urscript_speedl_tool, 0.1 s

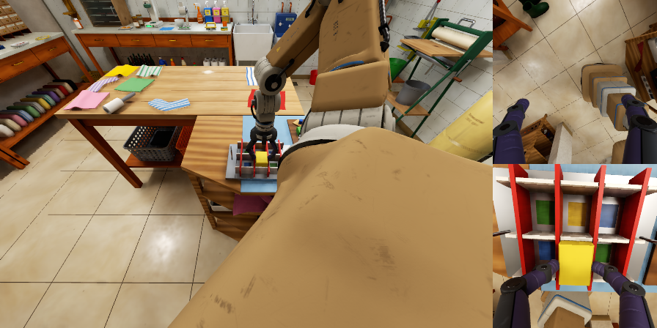R 61 484 442, 1 100 0, 100 -1 -2, 43, tips 0 -29 146, 0 30 147. L -441 225 -210, 0 100 0, 50 0 87, 126, tips 0 75 146, 0 -74 147. Base. Head -60 50. Camera 565, 0 77 64, 100 0 0

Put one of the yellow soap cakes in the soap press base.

speedl(in_tool([0.002, -0.003, 0.015, 0.00, 0.00, 0.00]), a=5) # right
rq_move(199) # right
set_thumb([0.000, 0.000, 0.000]) # right
set_index([0.000, 0.000, 0.000]) # right
speedl(in_tool([0.000, 0.000, 0.000, 0.00, 0.00, 0.00]), a=5) # left
rq_move(0) # left
set_thumb([0.000, 0.000, 0.000]) # left
set_index([0.000, 0.000, 0.000]) # left
set_base([0.000, 0.000, 0.00])
set_head([0.00, 0.00])
